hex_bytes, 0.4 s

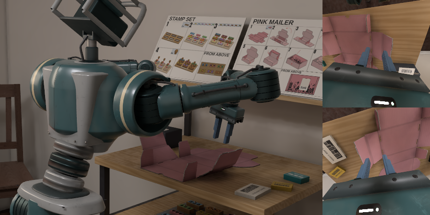R 214 421 1732, -14 98 15, -69 -21 70, 36. L -26 421 1943, 11 98 -17, -49 20 85, 36. Base. Camera 567, 0 18 98, 100 -2 0

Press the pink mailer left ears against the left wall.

822AD394396080D7FC33A8F368D89E7068A9D4E46B800800800
